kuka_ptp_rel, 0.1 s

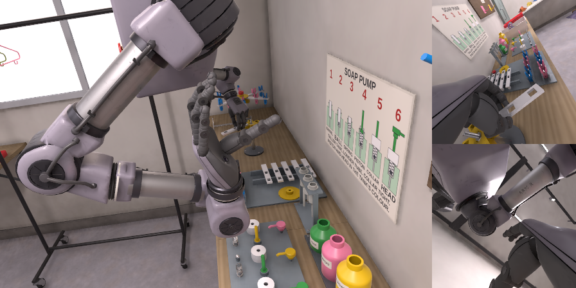R joints -60 -4 128 7 109 -10, 70 -301 593, 60 -28 75, -75 12 65, 96, tips 15 -12 123, 26 105 124, 5 106 125, -16 106 122, -40 102 103. L joints 3 50 57 89 -83 -109, 309 568 166, -2 0 -100, -26 97 0, 16, tips 15 -31 124, 22 -63 125, 5 -62 124, -12 -43 55, -28 -40 51. Torso joints 706. Base. Camera -64 -724 747, 18 88 -44, 96 -26 -14

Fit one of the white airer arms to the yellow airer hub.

L: GRIP(1.2)
L: SET_thumb({thumb_x -0.6, thumb_y 3.1, thumb_z 1.5})
L: SET_index({index_x 0.0, index_y -1.9, index_z 0.8})
L: SET_middle({middle_x 0.0, middle_y -1.9, middle_z 0.9})
